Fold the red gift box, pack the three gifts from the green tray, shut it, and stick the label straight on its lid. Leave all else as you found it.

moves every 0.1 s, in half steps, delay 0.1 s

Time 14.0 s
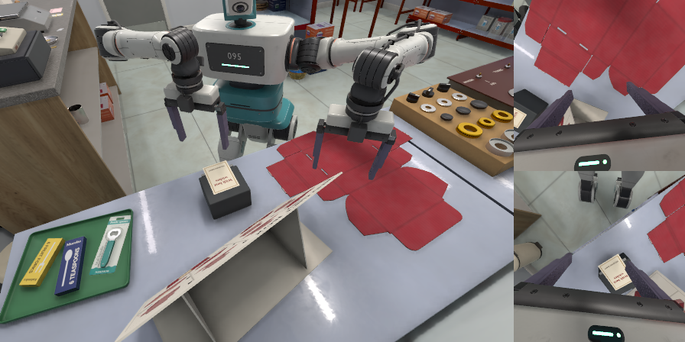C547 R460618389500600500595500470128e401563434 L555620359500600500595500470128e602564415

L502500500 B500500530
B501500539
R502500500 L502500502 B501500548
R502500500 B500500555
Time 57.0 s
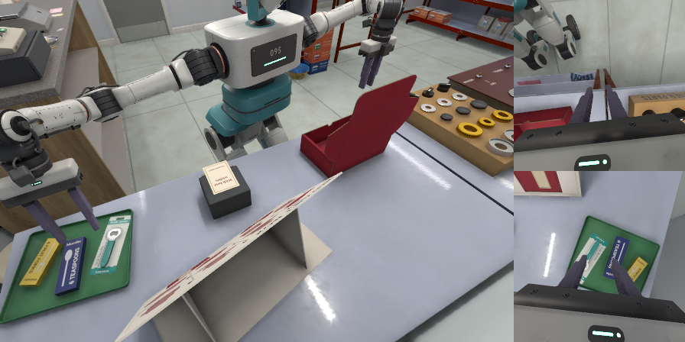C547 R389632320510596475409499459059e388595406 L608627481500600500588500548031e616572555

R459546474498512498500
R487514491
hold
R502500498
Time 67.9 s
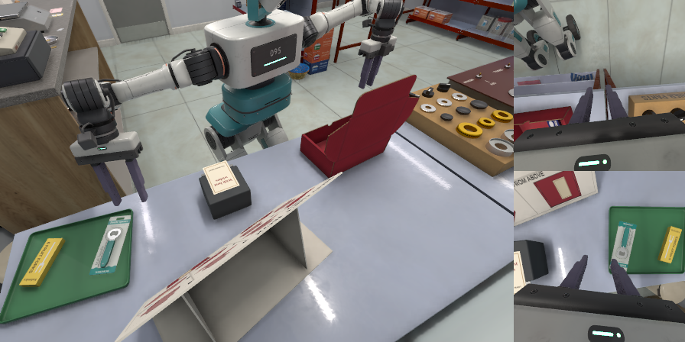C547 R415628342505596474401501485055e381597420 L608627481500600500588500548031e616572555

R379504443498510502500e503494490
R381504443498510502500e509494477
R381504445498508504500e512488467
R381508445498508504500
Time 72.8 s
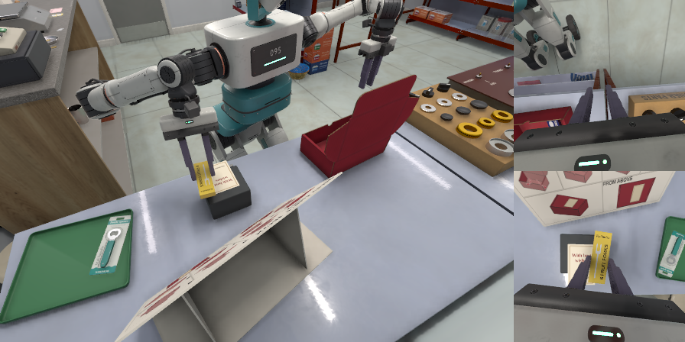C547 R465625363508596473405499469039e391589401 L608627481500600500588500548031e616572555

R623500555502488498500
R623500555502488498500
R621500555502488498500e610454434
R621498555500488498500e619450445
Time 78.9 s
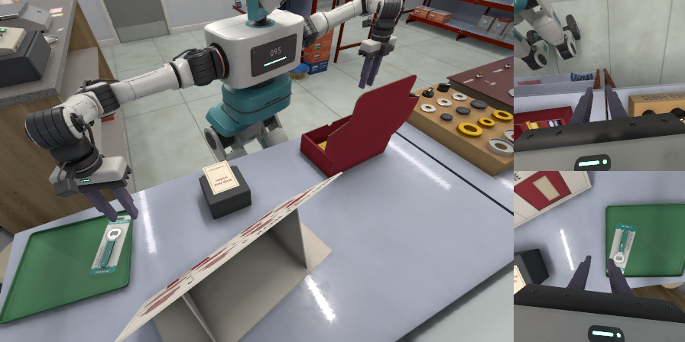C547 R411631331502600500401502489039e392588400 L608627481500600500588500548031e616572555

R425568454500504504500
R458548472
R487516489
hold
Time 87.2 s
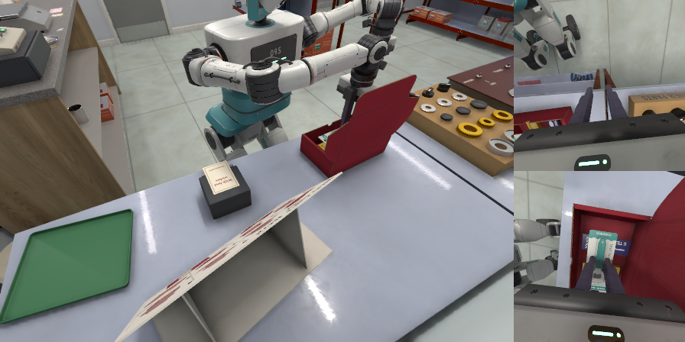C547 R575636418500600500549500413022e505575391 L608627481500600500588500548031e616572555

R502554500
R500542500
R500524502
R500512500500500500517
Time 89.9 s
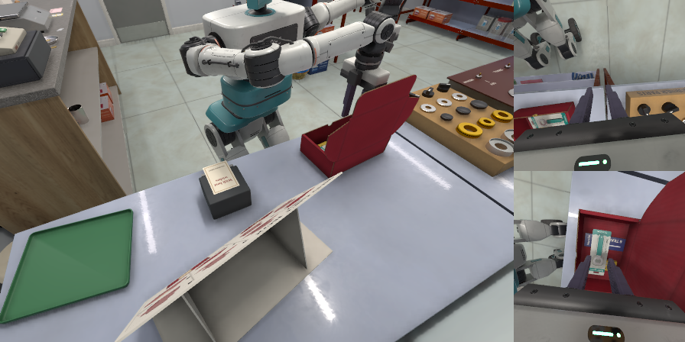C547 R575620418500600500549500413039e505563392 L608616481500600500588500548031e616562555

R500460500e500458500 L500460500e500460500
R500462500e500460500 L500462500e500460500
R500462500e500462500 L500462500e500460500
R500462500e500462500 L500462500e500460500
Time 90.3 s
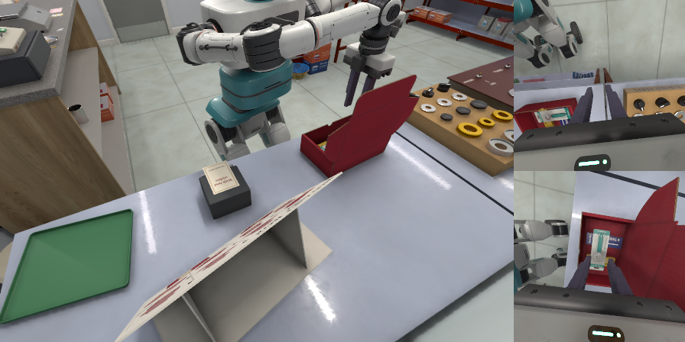C547 R575611418500600500549500413039e505554392 L608607481500600500588500548031e616553555

R500464500e500462498 L500464500e500462500
R500474500e500468498 L500474500e500466502
hold
hold
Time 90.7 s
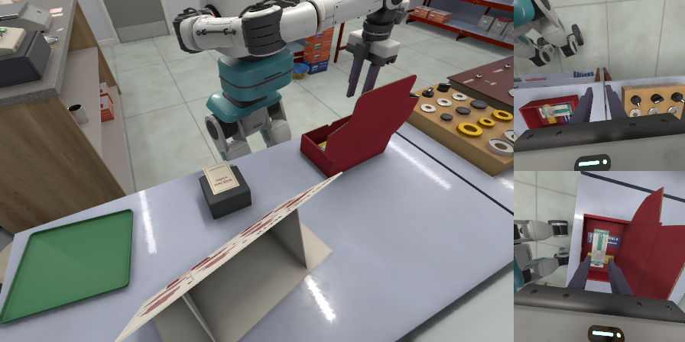C547 R575603418500600500549500413039e505545392 L608599481500600500587500548031e616544555

hold
hold
hold
R463492488 L488472459498524504500
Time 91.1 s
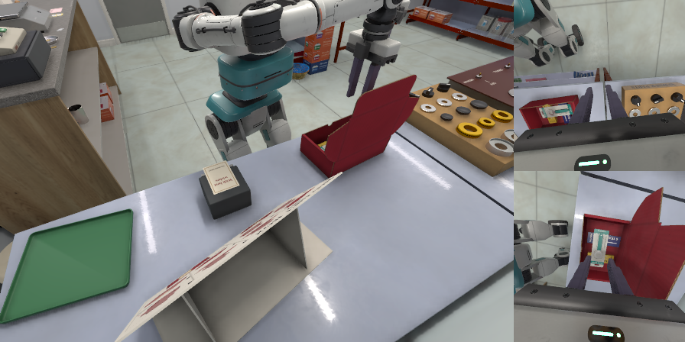C547 R575603418500600500549500413039e505545392 L608600481500600500588500548031e616544555

R427488476 L475446419494550506500
R412486465502500498500 L467438404494558506500
R416488465502500498500 L469438406492558506468
R420488462502500498500 L471440407490558507500e495448418
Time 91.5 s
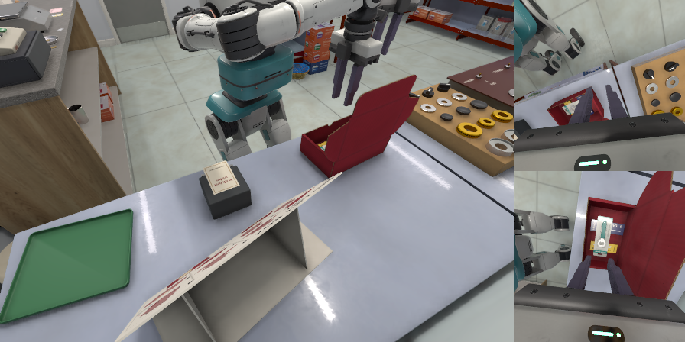C547 R558601411502600500549500413039e489545380 L602587462494600497599506509031e618531537

R419488456504500498495 L471440405490558507500e491454418
R419488454504500498500 L470442401488558505500e489466414
R423490452504500498500 L474452399488556505500e487476413
R439490441504500496500 L480464397486556505500e485486409
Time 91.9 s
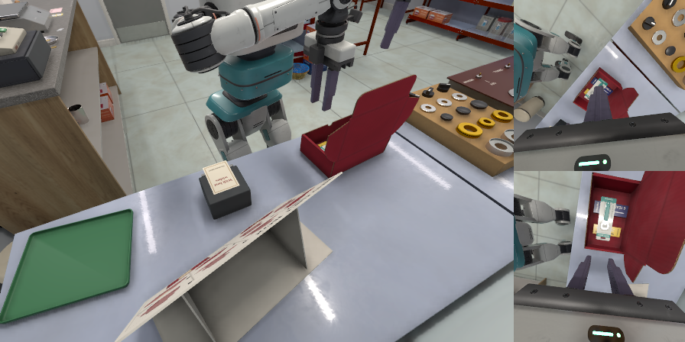C547 R542599402504600502549500413039e474546374 L596576443489599494595509470000e616524523

R460492428504500496500 L484476391484558505500e483498405
R494498420504500498500 L490492386484556503500e481508403
R525502418502502498500 L494504386484556501500e476516401
R542504420502502496500 L498512386482556501500e470524401
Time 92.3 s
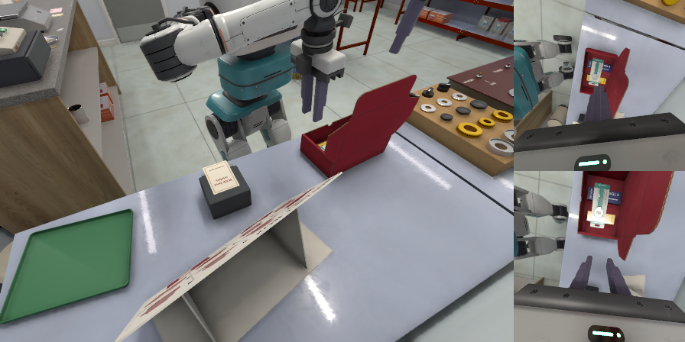C547 R537597386508600506549501413034e460548371 L593571419481598491573507432000e612522501

R542504428502500496500 L500514394482552501500e465528408
R528504454 L500510434488532501500
hold
R502498502
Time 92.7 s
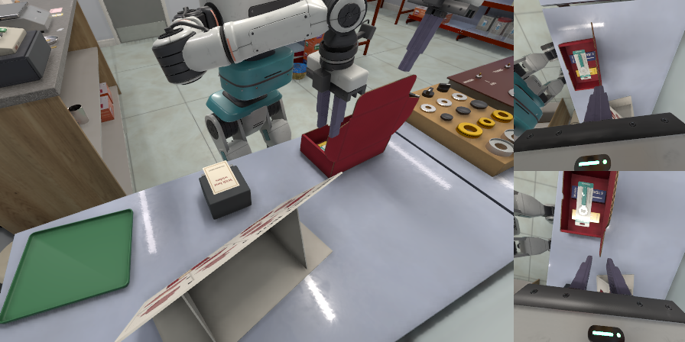C547 R544598374509599507549502413034e465549371 L592574400476596488548501412000e605528481

L504498502
hold
R500504500
R502522502500500498500
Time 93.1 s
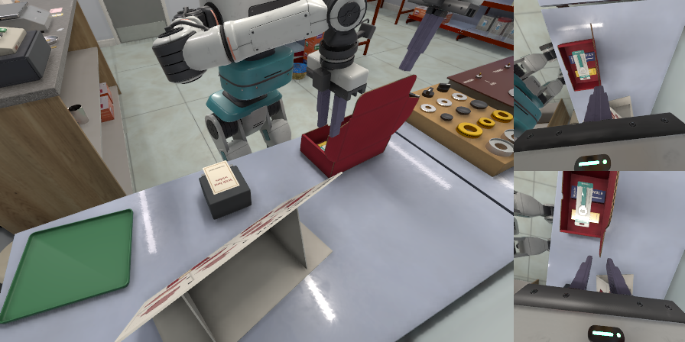C547 R544598374510599507549501413034e465549371 L592574401477597488549500413000e605528482

R504544504 L500502500
R506554502 L500510500
R506552504498500500466 L500520500
R504534504 L500524500
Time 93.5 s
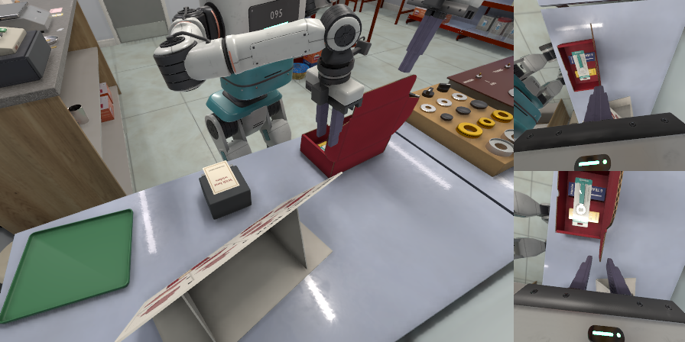C547 R545608374510599506549500413034e464553371 L592575401477597487549500413000e606528482

R502514502 L498524502
L494516508
R500502500 L493508516
L491508519
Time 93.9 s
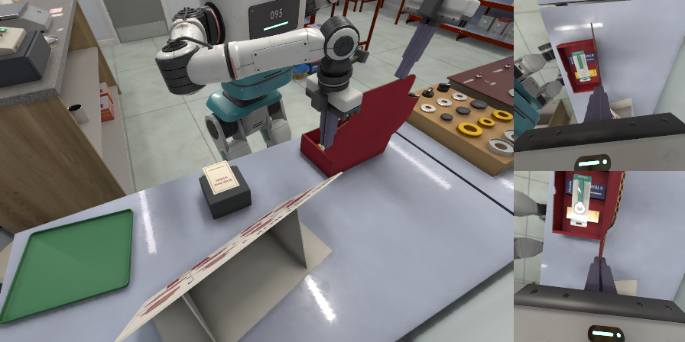C547 R545611375510599506549500413002e464555371 L592579402477597487549500413000e608530483

R500500498 L491512519
L491514519
L489520521e509498520
L484532531
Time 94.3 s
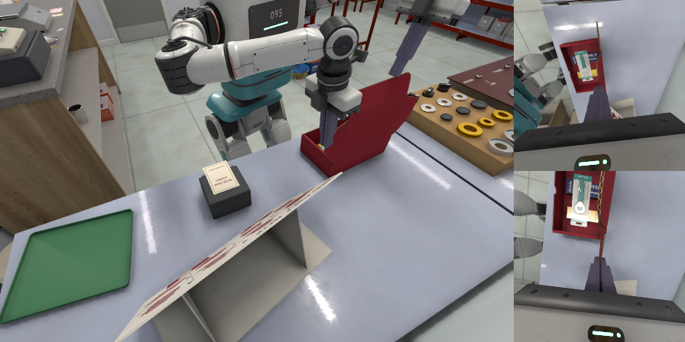C547 R545611375511599505549499413002e464555371 L589580406477596486549499413000e611529489

R500500498502502500500 L480548539
L482564537
L486572529
L489568519
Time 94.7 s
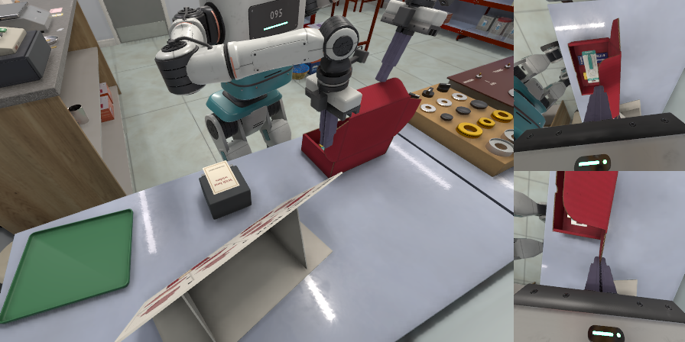C547 R545611375511599506548500413002e464555371 L585590414478597487549500413000e615533496

L494566506e510520505
L504564492
L507558488
R502500500 L497530522
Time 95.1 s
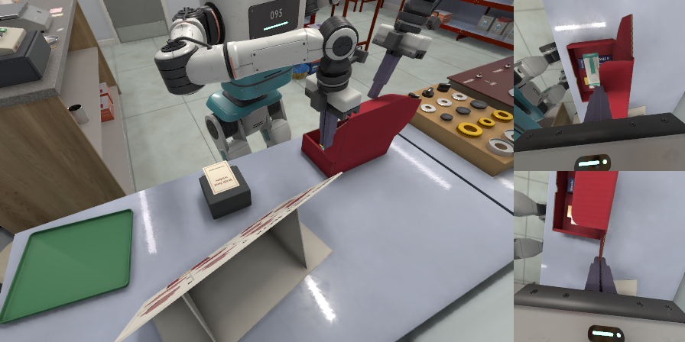C547 R545611375511599506549500413002e464555371 L585603413477596487549500413000e617538496

L488500565
L516482575500500498500e516488569
L556480567502500496500
L579482556506502494500
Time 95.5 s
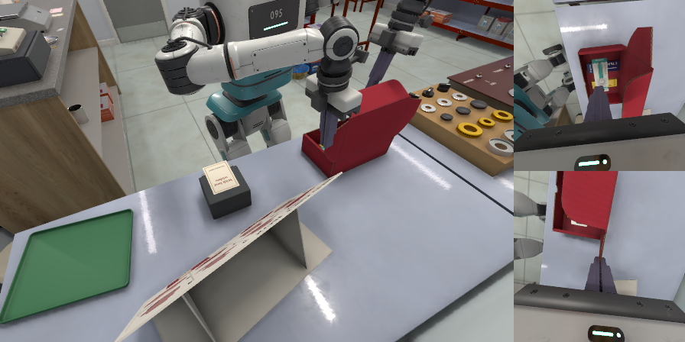C547 R545611375511599506548500412002e464555371 L590601428479597487549499413000e621537510

L587484547506502494534
L590484533506500494500e504500530
L591486513506500492500e498494508
L581492475506500492500e494494466
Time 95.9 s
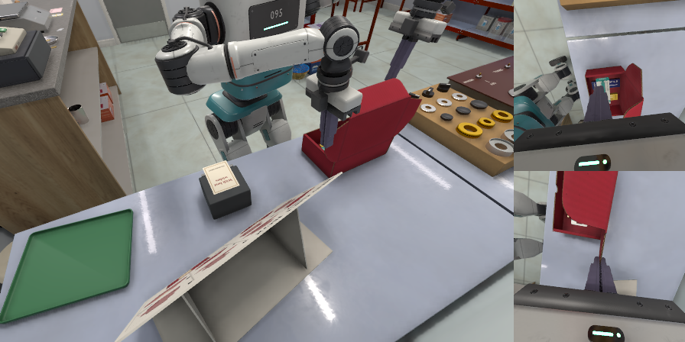C547 R545611375511599506548500412002e464555371 L607598435483598491549500413000e622538516

L569498440504500492500e488494431
L556504419504500492500e479494411
L541506418504500492500
L523504447
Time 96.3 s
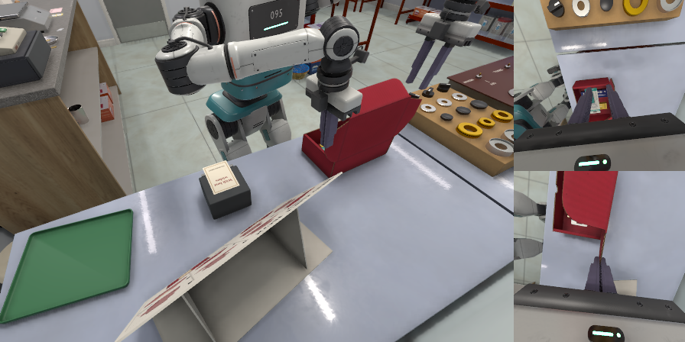C547 R545611375511599506548500412002e464555371 L621598422488599494548501412034e619537503

hold
hold
hold
hold
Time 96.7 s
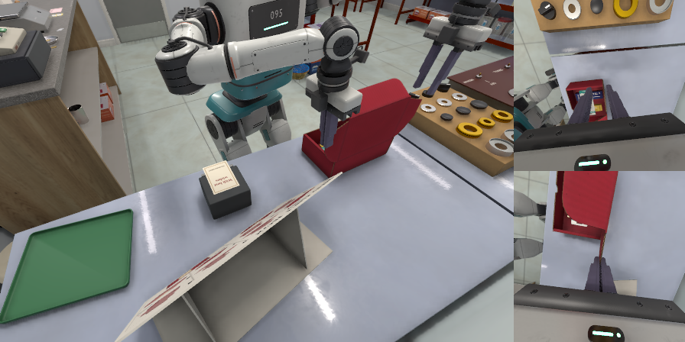C547 R545611375511599506548500412002e464555371 L623598418489599494548500412034e617537496

hold
L500524494
L499548488500502500500
L499558486500504500500
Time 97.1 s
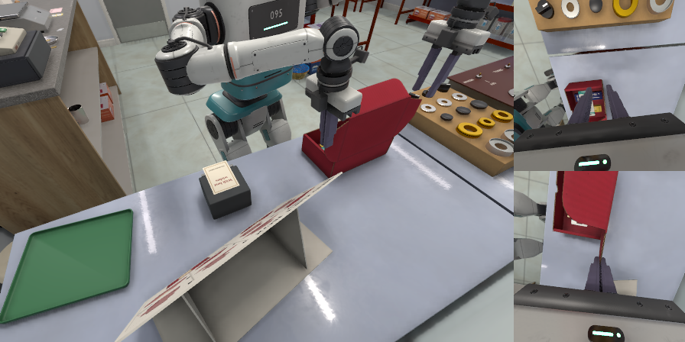C547 R545611375511599506548500412002e464555371 L623602417489599494548500412034e617538495

L499552488498504500466
L500532492
L500514498
hold
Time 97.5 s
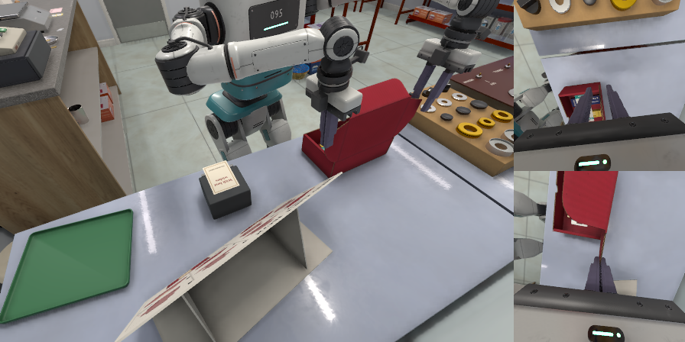C547 R545611375511599506548500412002e464555371 L623611415489599494546499411026e618543493

hold
hold
R500500500500504500500 L500500498500498500500
R500500502500526500500 L498500498500476500500e498486506
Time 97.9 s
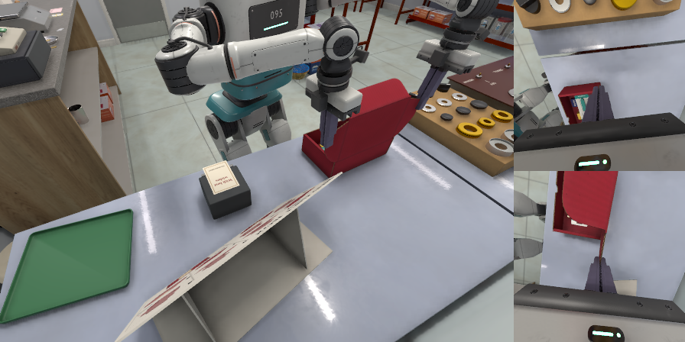C547 R545611375511599506547500412002e464555371 L623611415489599494547500412002e618543493

R500500504498550498500 L496500498500452500500
R504500508498558498500 L492500498500442500500
R510500505500560500500 L490500497500440500500
R514500505500562500500 L488500493502440500500
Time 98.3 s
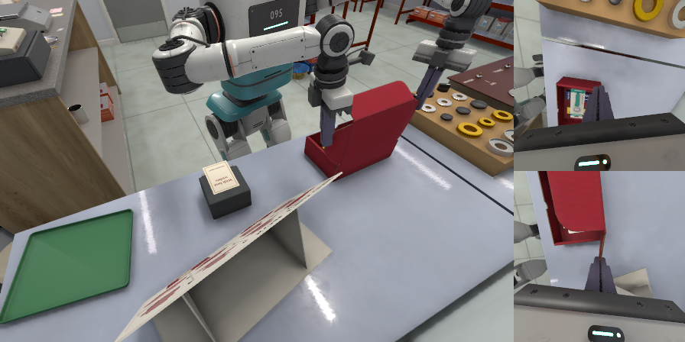C547 R546611376512599501514499401002e463555370 L622611415492599490574499433002e618541496

R516500507500562500500 L485500489502440500500
R520500505500560500500 L483500487500442500500e492482492
R524500503500560500500 L483500483500442500500e489480487
R528502504498560498500 L481500481500440500500e489484487
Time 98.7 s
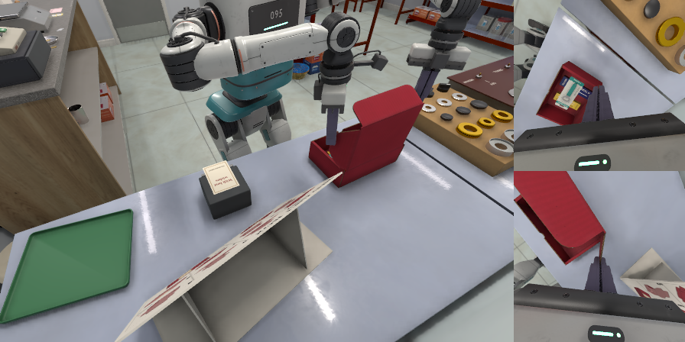C547 R549611377512599495468500405002e467554371 L619611412497599487596500472002e617539496

R530502504496560496500 L479502479496440498500e489484487
R530504504494560494500 L479504479494442498500e489484491
R532506504494560492500 L479506477492442498500e487482489
R536508502492558492500 L479506475490442499500
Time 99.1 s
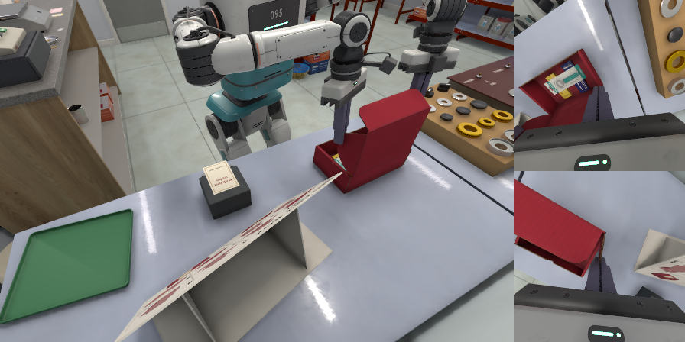C547 R557612378511598486425499434002e476552374 L614612407505598483597499523002e614534493

R532508502489554491500 L481508475488446499500
R516516507483534487500 L485514491480468493500
R499522516473512483500e494496498 L489520513473490487500
R489526521469502486500e490496497 L491524523471498486500
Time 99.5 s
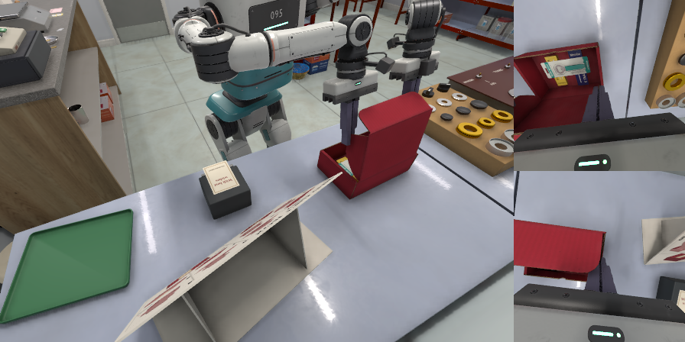C547 R561615380515594470410500456002e480551375 L610615405516594470588500547002e615531496

R489526519469500486500 L491526521471498486500e519506547
R489528517471500486500 L491530519473500485500e524528543
R489530517471500486500 L491532519473500485500e528548538
R493530514469500486500 L493532516473500485500e526560531
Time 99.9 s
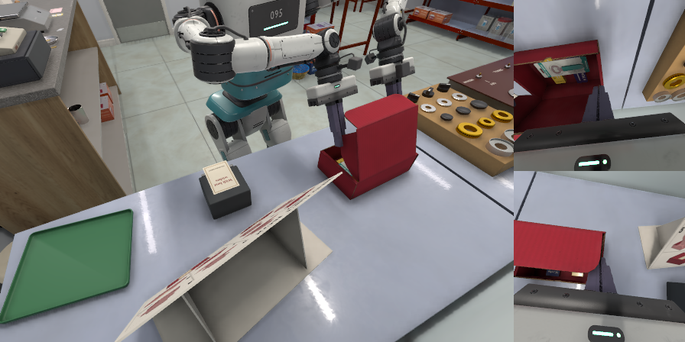C547 R559620383525584452410501456002e480552375 L608620409526584451588500547002e618534504

R495530512469500486500 L495532512473500485500
R495532510469502486500 L497532510471500486500
R495530510471502486500 L496530508473500487513
R498518506483500491500 L498518506486500493500
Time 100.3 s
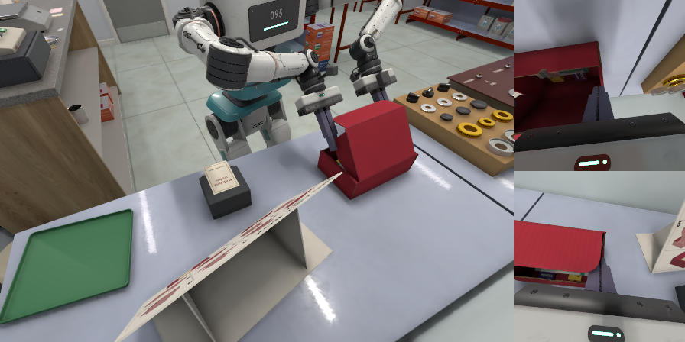C547 R557627386534567434410501456002e486557377 L607627412535566433588501547002e624548511

hold
L500500498502500502500
hold
L504500502
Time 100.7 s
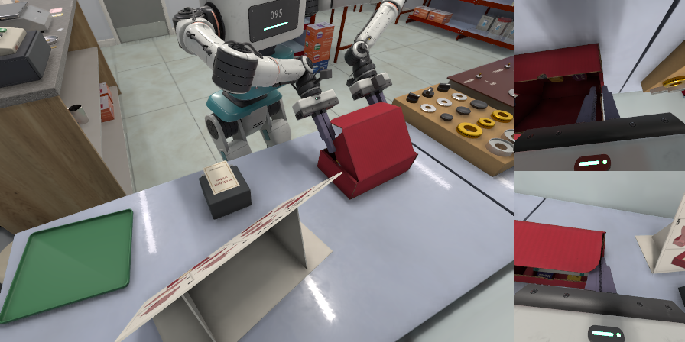C547 R557628387535563431411501455002e489560378 L607628412536563431588501547015e624553512

L508500504
hold
L500498506
L488494529
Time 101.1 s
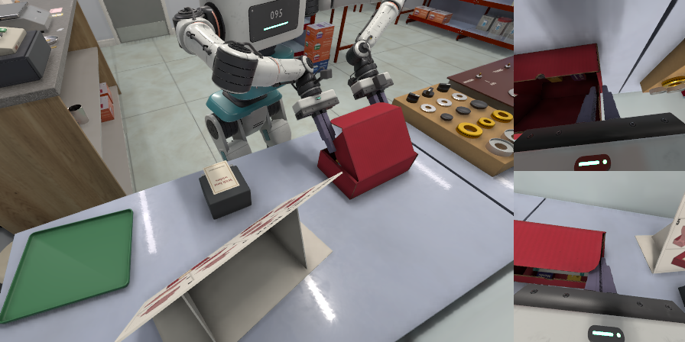C547 R557628387535563431411501455002e489560378 L608628413536563431588501547015e625553513

L481488553504502498500
L505480554522514491500e501484558
L534472542539528486500e495466562
L536456530547536485500e491442547
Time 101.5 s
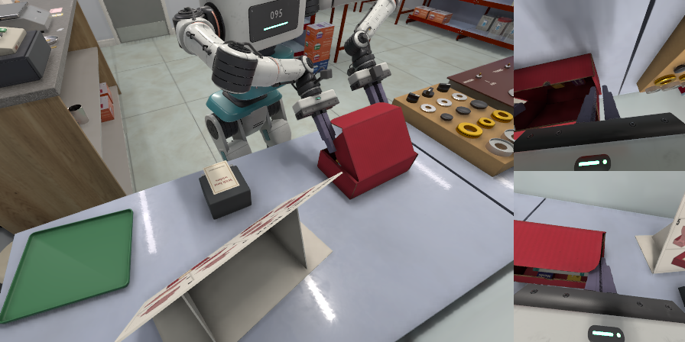C547 R557628387535563431411501455002e489560378 L609624424533571438593489536015e625549525

L523438521547540487500
L513430511545542489500
L506430506546544491540
L498432500546546495540
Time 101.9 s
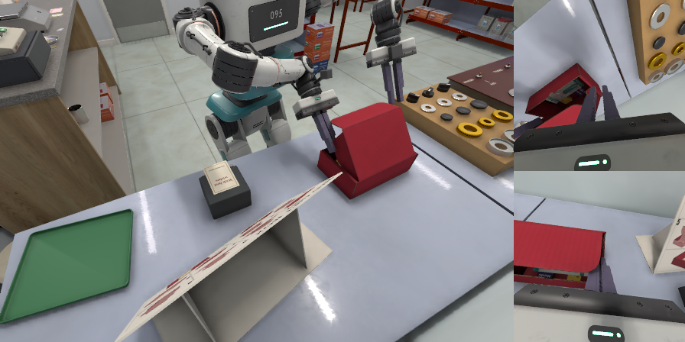C547 R557628387535563431411501455002e489560378 L613611427524586454597475505015e622538527

L489436491544548498540
L474456473540550500540
L459482456538550504540
L455508448537550508540
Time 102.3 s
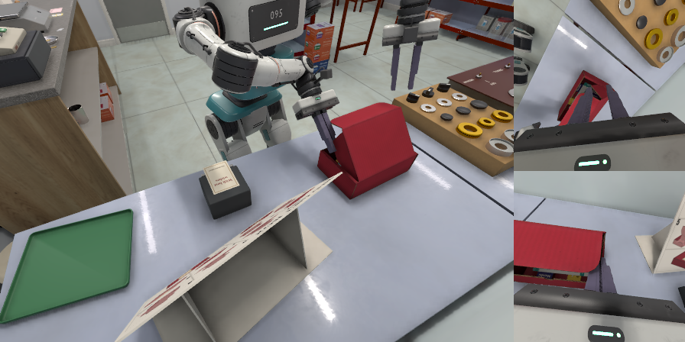C547 R557628387535563431411501455002e489560378 L609599423512597477590480462045e618528514

L457522446535552508523e465510380
L459530448533552512500e459524382
L459530448531550514500e451538385
L461528450527548517500e444546391
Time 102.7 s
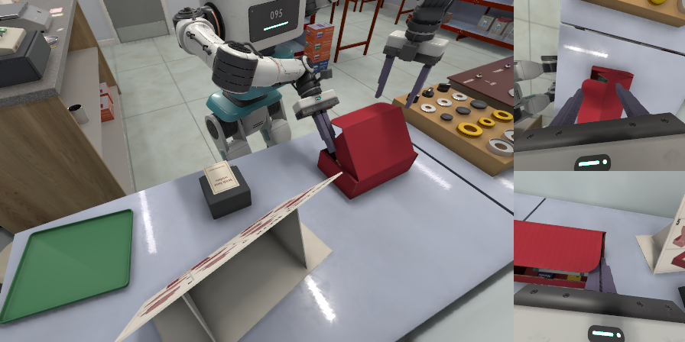C547 R557628387535563431411501455002e489560378 L599604411499600502569503427077e610530488

L463526454523546519500
L476518469515530513500
L491508486504512504500
hold
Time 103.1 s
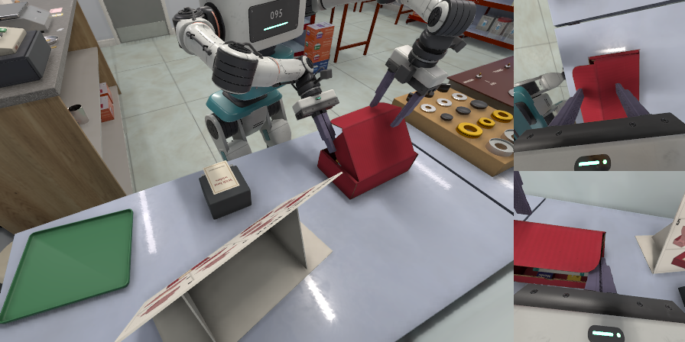C547 R557628387536563431411501455002e489560378 L592609403490598519545522413077e598541466

R500500500 L504498500
hold
hold
hold
hold
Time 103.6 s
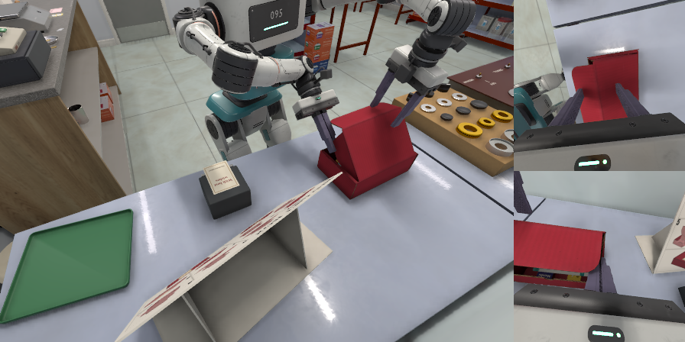C547 R557628387535563431411501455002e489560378 L593609403491598519545521413077e597541466

R500500502
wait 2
R500500500 L498514502506500504500
R500500500498500500513 L496526504510500505500
L496522504508500504500
hold
